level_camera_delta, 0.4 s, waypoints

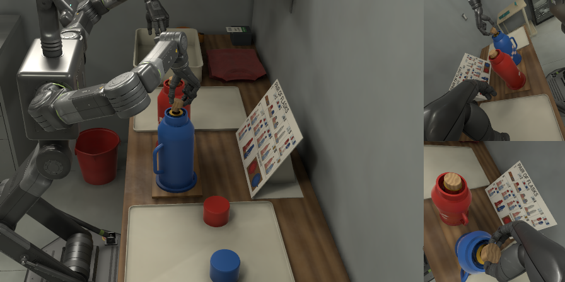R -79 833 1440, -30 93 -19, 76 36 54, 31, tips 16 24 124, 24 70 125, 6 70 125, -10 43 56, -22 42 51. L -200 811 1922, 0 100 0, -51 0 86, 76, tips 15 -1 124, 24 -92 125, 7 -93 125, -10 -40 65, -21 -39 60. Base. Camera 1181, 2 57 82, 100 -4 0

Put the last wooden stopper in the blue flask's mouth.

R504507502500500500485t502521494i498488497m500488496r500499500l501500500 L500500500500500500500t500500500i500500500m500500500r500500500l500500500 B500500500
